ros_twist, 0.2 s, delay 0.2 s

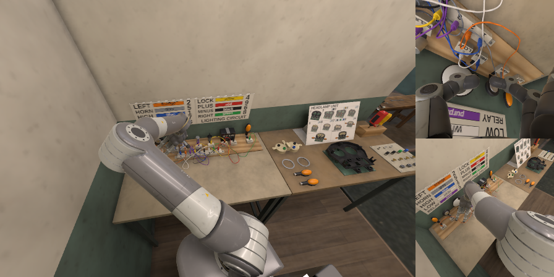R 721 33 155, 41 12 -91, -33 94 -2, 16, tips 0 -21 158, 30 123 158, 0 18 160, -30 123 158. Base. Camera 14 123 889, 64 -29 -71, -41 -91 0

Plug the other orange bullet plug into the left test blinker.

twist: {linear: {x: -0.050, y: -0.153, z: -0.136}, angular: {x: 0.02, y: 0.11, z: 0.12}}
gripper: {position: 0.016}
thumb: {thumb_x: 0.000, thumb_y: 0.000, thumb_z: 0.000}
index: {index_x: 0.000, index_y: 0.000, index_z: 0.000}
middle: {middle_x: 0.000, middle_y: 0.000, middle_z: 0.000}
ring: {ring_x: 0.000, ring_y: 0.000, ring_z: 0.000}
cmd_vel: {linear: {x: 0.000, y: 0.000}, angular: {z: 0.00}}
